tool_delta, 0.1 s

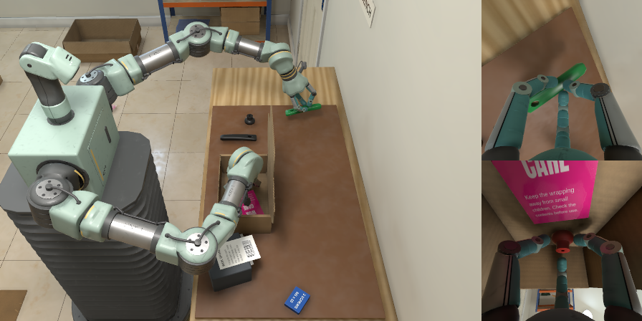R -19 1029 854, -8 87 49, -92 -26 29, 43, tips 0 -29 146, 26 15 146, -26 15 146. L 228 985 1174, 47 88 -2, 88 -47 -3, 13, tips 0 11 144, 16 -7 146, -15 -5 146. Base. Camera 1077, -1 74 67, 100 2 0

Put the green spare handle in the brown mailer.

R500500500500500500541t500479501i518511501m482510501 L500500500500500500487t500500500i493502497m507501497 B500500500
